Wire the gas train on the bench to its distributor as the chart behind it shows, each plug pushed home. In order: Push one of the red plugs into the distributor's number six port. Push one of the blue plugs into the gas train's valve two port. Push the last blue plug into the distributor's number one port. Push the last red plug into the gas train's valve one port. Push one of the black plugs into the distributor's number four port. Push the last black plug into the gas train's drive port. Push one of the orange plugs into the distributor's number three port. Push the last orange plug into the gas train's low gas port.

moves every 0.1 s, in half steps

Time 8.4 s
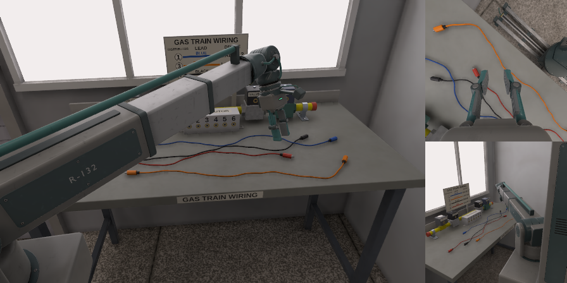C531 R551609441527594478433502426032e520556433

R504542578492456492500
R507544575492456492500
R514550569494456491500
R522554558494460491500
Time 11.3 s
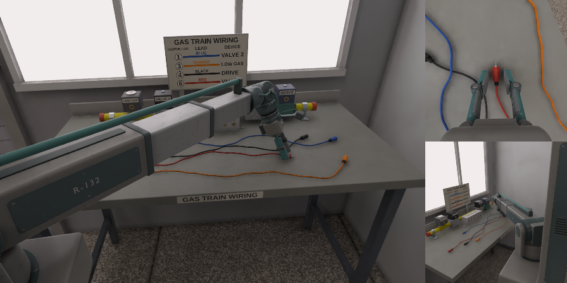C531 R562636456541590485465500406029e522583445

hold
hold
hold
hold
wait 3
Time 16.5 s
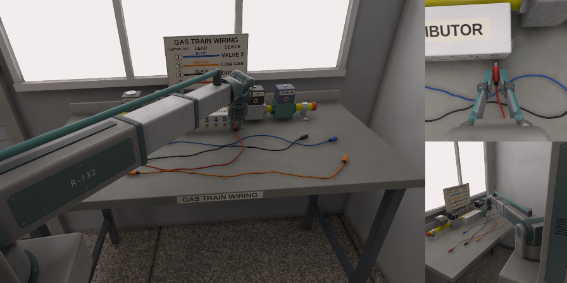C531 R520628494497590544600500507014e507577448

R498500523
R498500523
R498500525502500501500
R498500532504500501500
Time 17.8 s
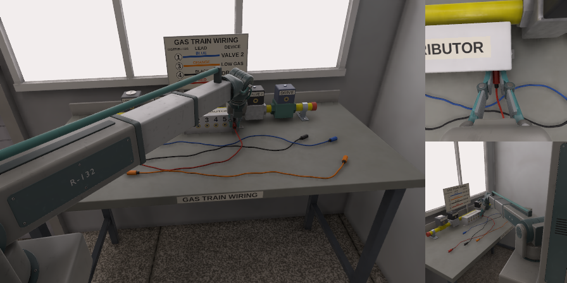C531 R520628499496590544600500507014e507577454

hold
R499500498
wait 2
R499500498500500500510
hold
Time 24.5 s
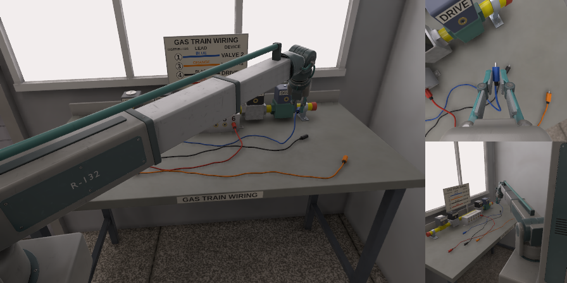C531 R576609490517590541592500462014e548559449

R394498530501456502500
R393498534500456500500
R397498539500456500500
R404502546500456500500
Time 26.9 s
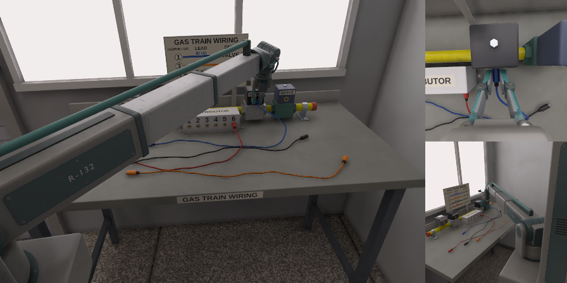C531 R543611517496590544600500508015e531561472

hold
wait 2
R499500513502500499500
R500500508
R501500502
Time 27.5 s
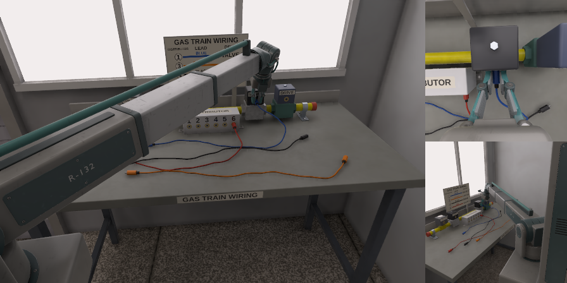C531 R543611517496590544600500507014e530561472

R499500498500500500500
R499500496
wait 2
R499500498500500500510
hold
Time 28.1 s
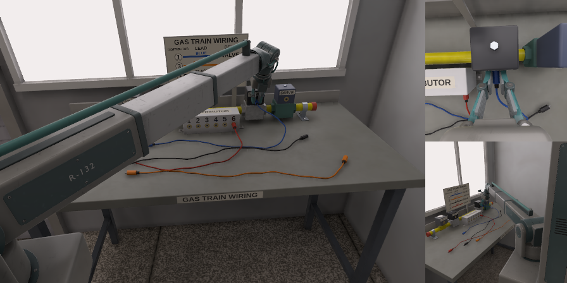C531 R543611517497589545600500507014e530561472

hold
hold
hold
hold
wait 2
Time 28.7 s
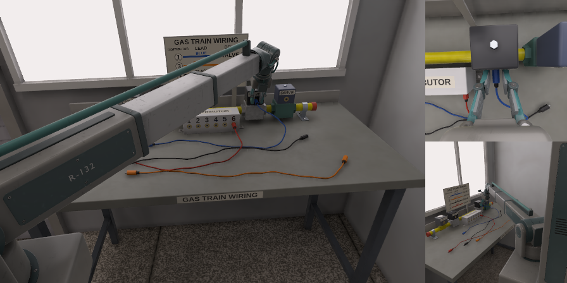C531 R543611517497589545600500507024e530561472

R493480487500498500500
R480462472500494500508
R458454459500480500500
R434462453498468501500
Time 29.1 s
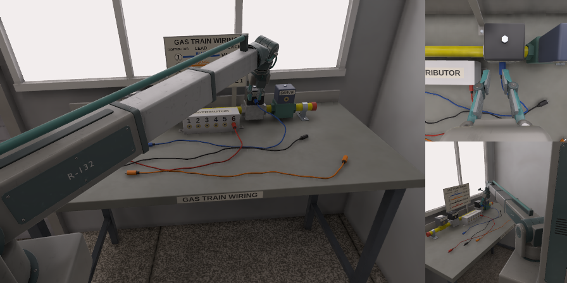C531 R539605512493589544599500515025e528557468

R417476453498458499500
R408486456498454501500
R404496459500454500500
R404502463500454500500
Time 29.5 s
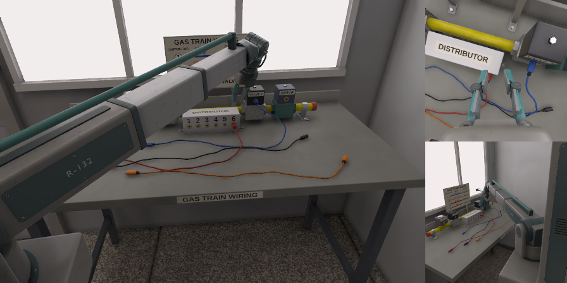C531 R522602504482590540591500541032e519554462

R402508466500454500500
R402510466498454501500
R400514466498454501500
R402514466498454501500
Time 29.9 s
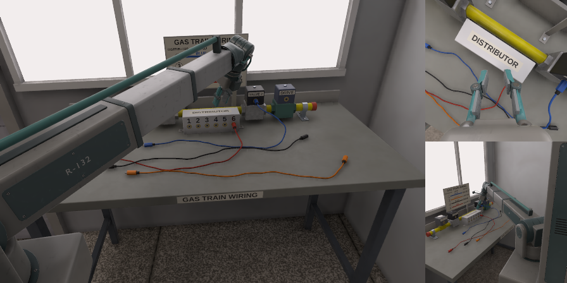C531 R504604498472590533575500566032e508555459

R403516468500454500500
R403516468500454500500
R403516468498454501500
R403516468498454499500
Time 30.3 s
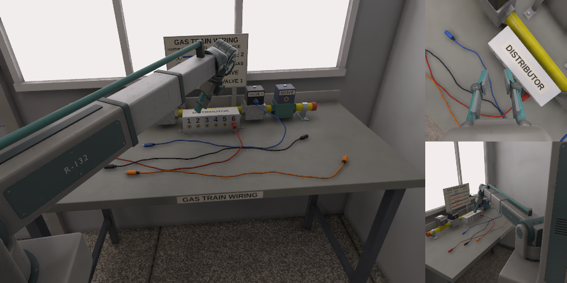C531 R486607492464590523553500585032e496558457

R405518467499454498500
R403520468500454500500
R405522467500456500500
R405526469500456500500
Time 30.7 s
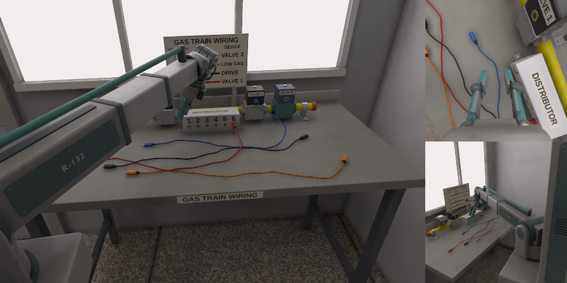C531 R469611486460591512527499596032e482561457

R409536468498454501500
R412544471498454501500
R415550475499454498500
R420554480499456498500
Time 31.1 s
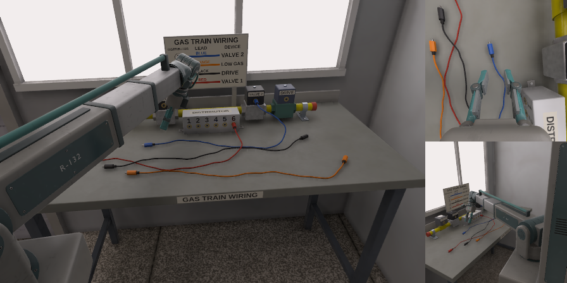C531 R453619481459591499498500600032e469567458

R429550483500466500500
R444544490500478500500
R461532494500490500500
R472520497
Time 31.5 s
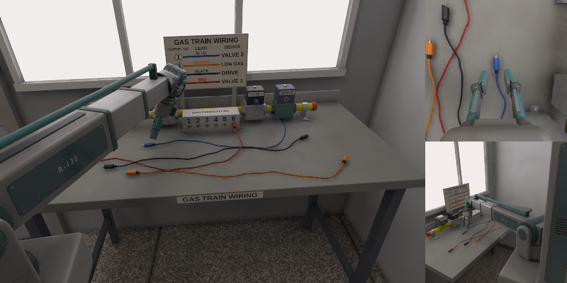C531 R443627479459591494485500599032e459574459

R485510500
R494504500
R498502499
hold
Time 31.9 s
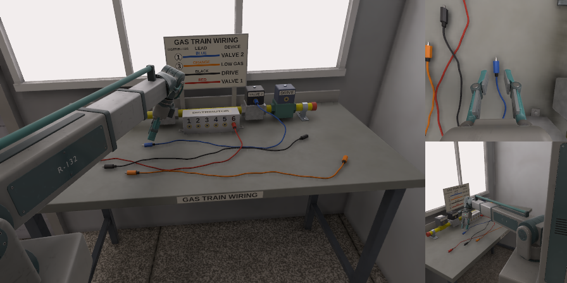C531 R441628479459591494485500599032e457575458

hold
hold
R489510499
R479522497
R479532497
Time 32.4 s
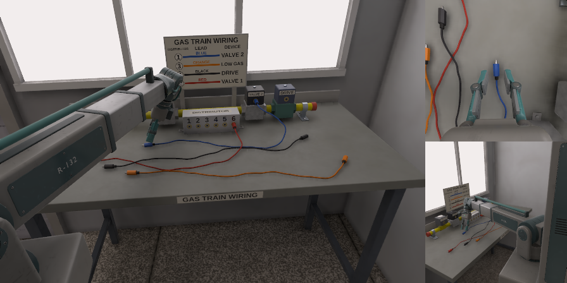C531 R439630478459591494485500599032e455577458

R487536499
R498530501
R500522500
R500512500
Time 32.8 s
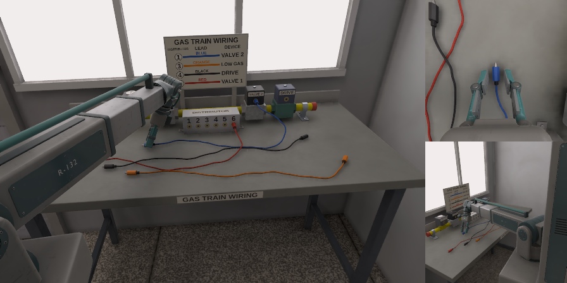C531 R438635478459591494485500599032e454581458

hold
R500502500
R500500500500500500468
hold
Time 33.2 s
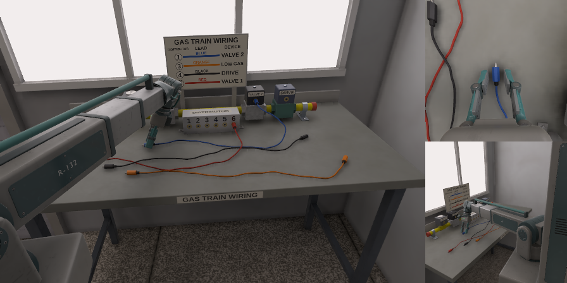C531 R438636478459591494485500599028e454582458

R500500500
hold
hold
hold
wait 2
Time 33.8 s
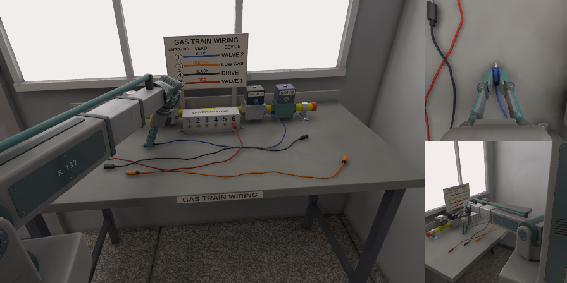C531 R438636478459591494485500599014e454582458

R502486499500502500500
R504472499500508500500
R506460500500522500500
R508458500500536500500
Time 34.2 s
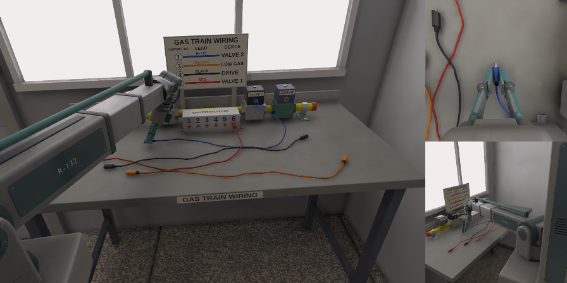C531 R439631478459591497493500600014e455579457

R515460500500544500500
R520464499500546500500
R527468499500546500500
R531472500500546500500
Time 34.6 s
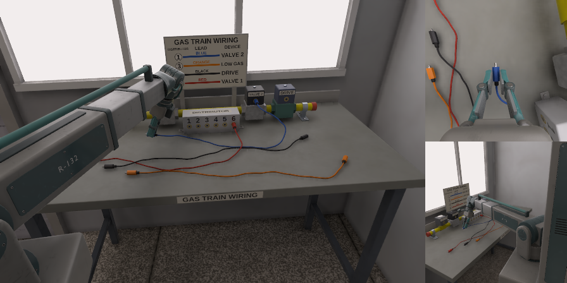C531 R443624478460591509522500598014e457573450

R537478499500546500500
R539486498500546500500
R543492497500544500500
R543496499502544499500
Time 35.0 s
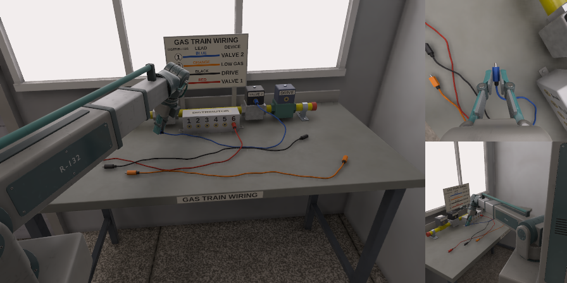C531 R450621478464591520549500587014e461570444

R543498499502546499500
R543500497500546500500
R545504497500546500500
R543506499500546500500
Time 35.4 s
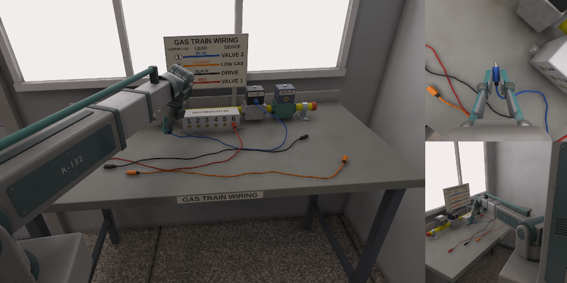C531 R458622478471591530572500570014e464570438

R543508499500546500500
R544508501499546498500
R544508501499546498500
R542508503500546500500
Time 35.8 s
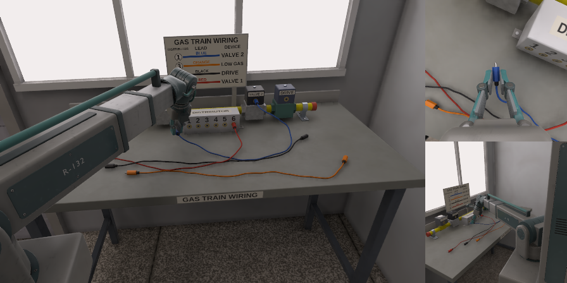C531 R466623478481591537589500546014e466571435

R541510506500546500500
R540512510500546500500
R538512517499546498500
R535514522499542498500
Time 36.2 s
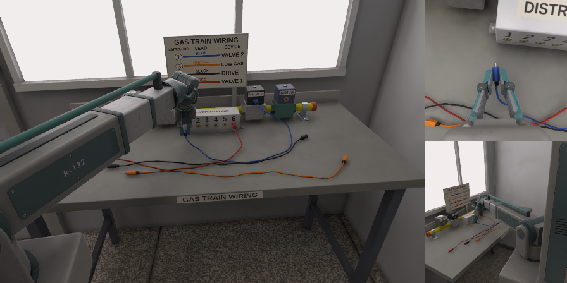C531 R473625480492591540598500518014e467573434

R523516531502530499500
R513516534502518499500
R504514530
R502510522
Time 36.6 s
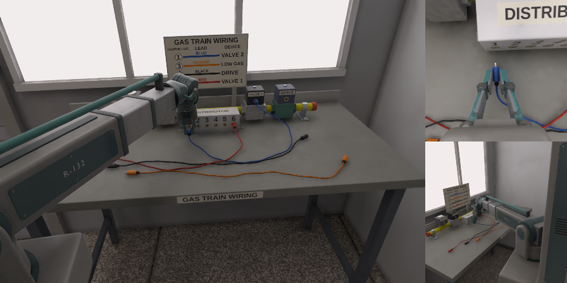C531 R475628485497591542600500507014e467575438

R499506513
R500502506
hold
hold
hold
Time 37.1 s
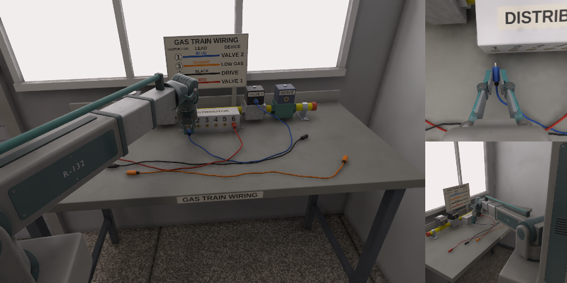C531 R475628487497591542600500507014e467576440

R499500513
R498500525
R498500532
R499500527
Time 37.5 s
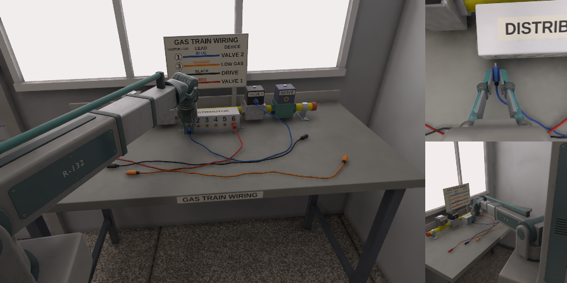C531 R475629491497591542600500507014e467576444

R500498523
R499500521
R497500521
R498500523
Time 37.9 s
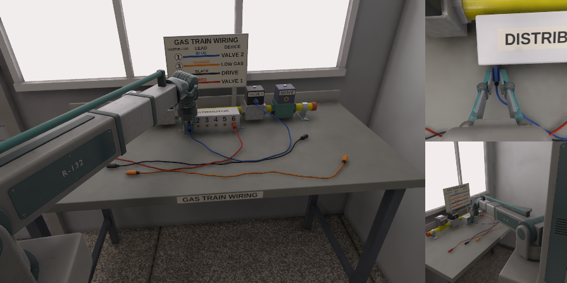C531 R475628494497591541600500507014e467576447

R498500525502500501500
R498502525504500501500
hold
R499500519
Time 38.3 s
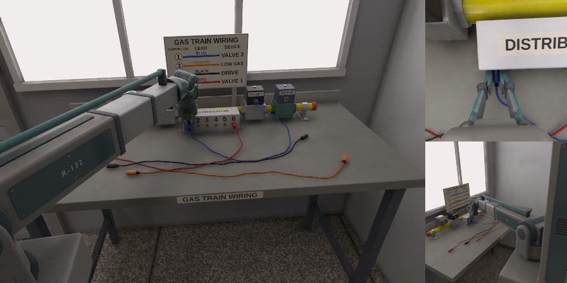C531 R475628496497591541600500508014e467576449

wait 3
R499500511
R500500508
R499500502502500499500
R499500498
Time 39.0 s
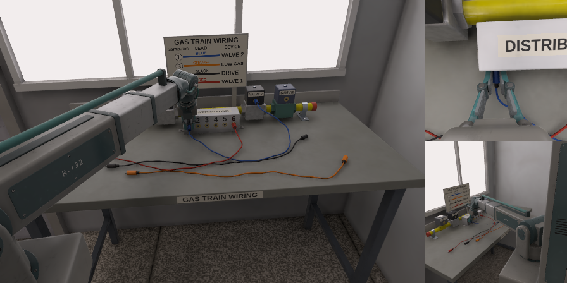C531 R475628496497591541600500508014e467576450

R499500496
hold
hold
hold
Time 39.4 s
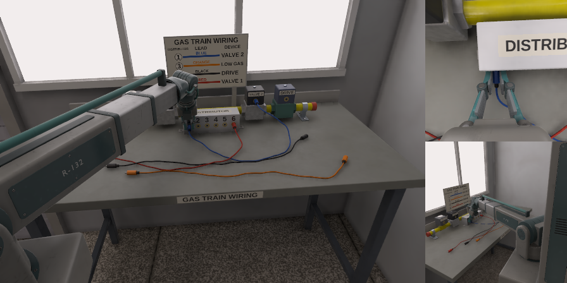C531 R475628496497591542600499508014e467576449

R499500496498500501510
hold
hold
R500500500
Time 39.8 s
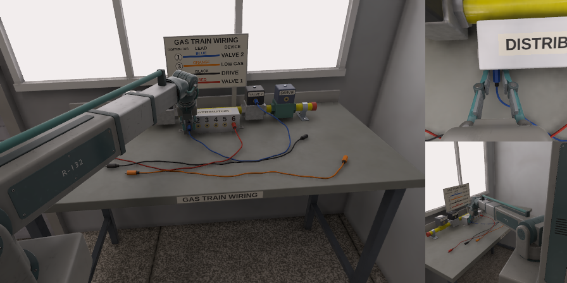C531 R475628495497591541600500507024e467576449

hold
hold
R495482489
R485462475500496500508
R467452461500482500500
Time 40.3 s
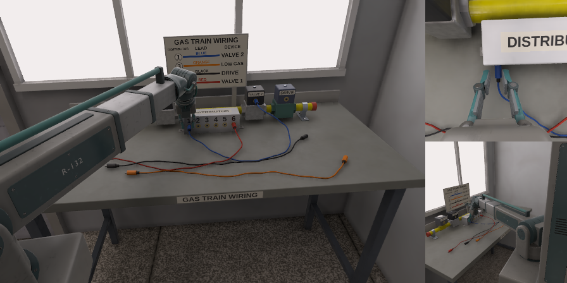C531 R473624493497591541600500509024e466573447

R449454454500468500500
R433466451500460500500
R425476451500458500500
R419484453500458500500
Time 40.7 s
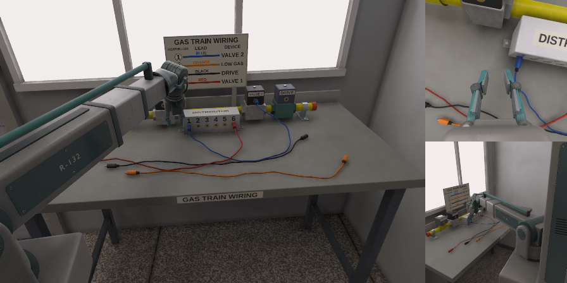C531 R461618484487591539594499533032e460567439

R418492455498458501500
R417496458499456502500
R417498458498456501500
R417500458500456500500
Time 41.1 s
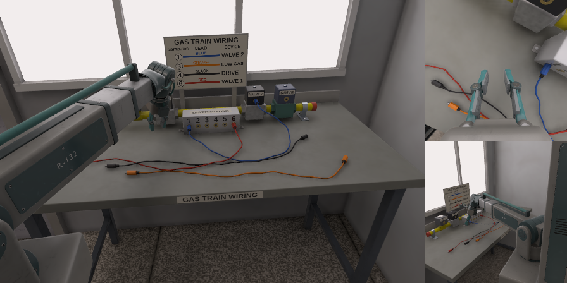C531 R446617476477591533582500557032e452566434

R415502458500458500500
R415504460500458500500
R415504460498458501500
R417504460498456501500
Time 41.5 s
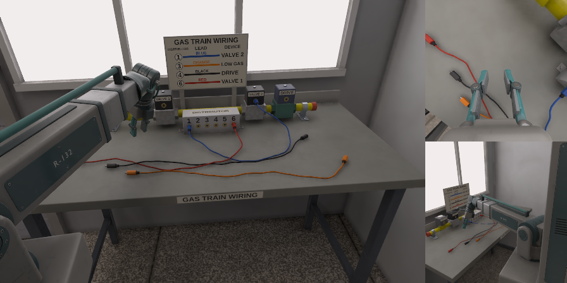C531 R430618469469592526564500577032e443567430

R417504460500456500500
R415506460501458502500
R415506460500458500500
R415508460498458501500
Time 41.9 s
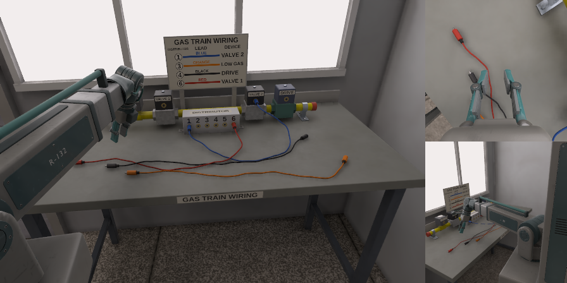C531 R415619461464592517541499591032e432568427

R415510460498456501500
R416512462498456501500
R414512465500458500500
R415516468500458500500
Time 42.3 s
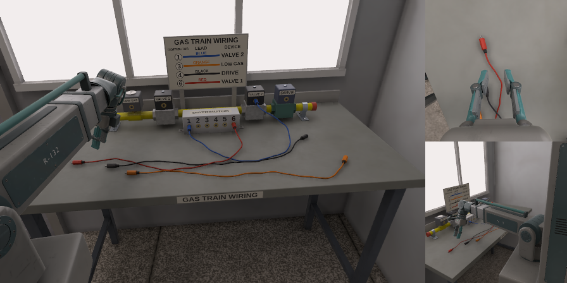C531 R399621455461592506515500599032e421569426

R418520470500460500500
R428526479500468500500
R443528488501480502500
R462524496
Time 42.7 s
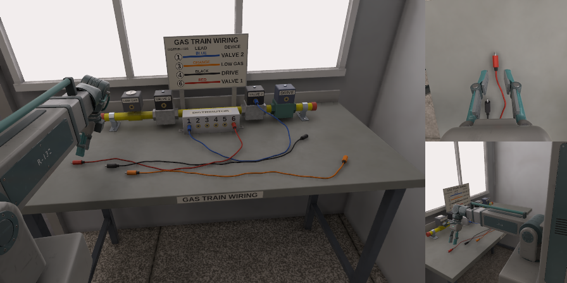C531 R387626451460592499497500600032e410573427

R475516498
R485508500
R492504500500500500500
R498502501
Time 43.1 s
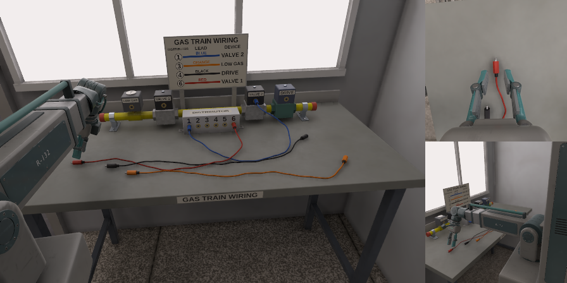C531 R384628451460592499496500600032e408575427

hold
hold
R489512499
R481522499
R481532499
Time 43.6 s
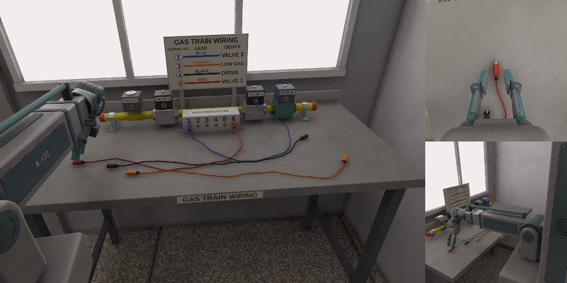C531 R382630451460592499496500600032e406576426

R490534501
R496530501
R500522500
R500512500
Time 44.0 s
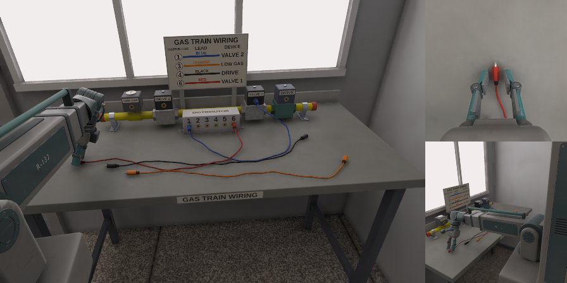C531 R382635451460592499496500600032e405581427

hold
hold
R500500500500498500468
hold
hold
